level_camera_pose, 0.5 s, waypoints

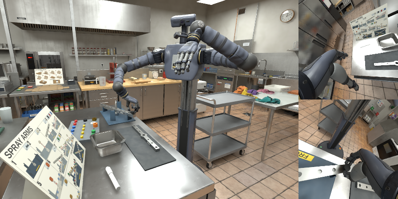R -124 405 1163, -1 100 1, 96 0 29, 21, tips 15 29 124, 24 65 125, 6 66 125, -10 40 62, -21 39 56. L 159 66 773, 0 100 0, 59 0 81, 96, tips 15 12 123, 21 -106 124, 4 -106 125, -13 -107 122, -28 -104 102. Base. Camera 1392, 0 26 97, 100 -1 0
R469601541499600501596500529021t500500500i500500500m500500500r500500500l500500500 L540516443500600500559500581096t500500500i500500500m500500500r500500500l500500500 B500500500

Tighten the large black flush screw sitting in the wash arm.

R469601540499600501579501438006t503518495i499492498m499492498r500501495l500500497 L540516444500600500559500581096
